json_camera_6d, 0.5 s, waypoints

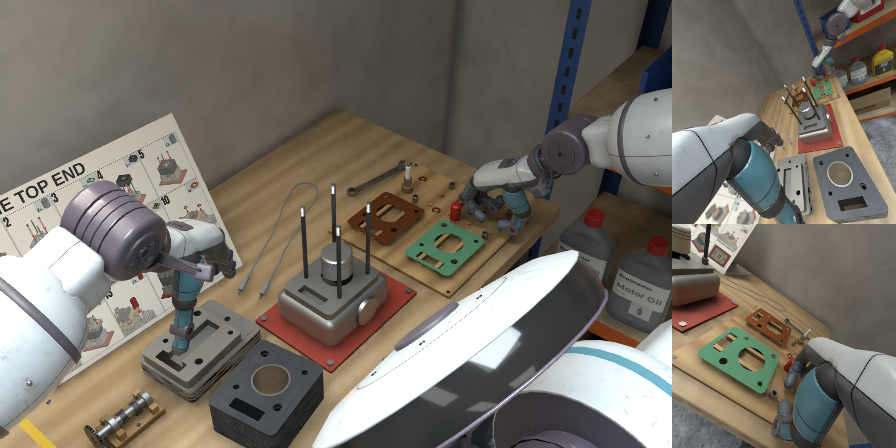R 291 1 1439, 2 76 65, -76 -41 51, 10, tips 24 36 133, 26 80 135, 9 54 93. L -179 105 1032, 1 76 65, -28 63 -73, 119, tips 21 14 152, 30 -130 154, 6 -130 154. Base. Camera 1786, -1 -76 -65
{"right": {"position": [0.291, 0.001, 1.439], "rotation": [-0.653, 0.506, -0.564, -0.757, -0.414, 0.505], "gripper": 0.010, "thumb": [0.024, 0.036, 0.133], "index": [0.026, 0.080, 0.135], "middle": [0.009, 0.054, 0.093]}, "left": {"position": [-0.179, 0.105, 1.032], "rotation": [0.961, 0.176, -0.214, -0.277, 0.629, -0.726], "gripper": 0.119, "thumb": [0.021, 0.014, 0.152], "index": [0.030, -0.130, 0.154], "middle": [0.006, -0.130, 0.154]}, "base": [0.000, 0.000, 0.000]}

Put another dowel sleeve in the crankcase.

{"right": {"position": [0.281, 0.022, 1.447], "rotation": [-0.653, 0.502, -0.567, -0.757, -0.412, 0.507], "gripper": 0.010, "thumb": [0.024, 0.036, 0.133], "index": [0.026, 0.080, 0.135], "middle": [0.009, 0.054, 0.093]}, "left": {"position": [-0.179, 0.105, 1.032], "rotation": [0.961, 0.176, -0.214, -0.277, 0.629, -0.726], "gripper": 0.119, "thumb": [0.021, 0.014, 0.152], "index": [0.030, -0.130, 0.154], "middle": [0.006, -0.130, 0.154]}, "base": [0.000, 0.000, 0.000]}
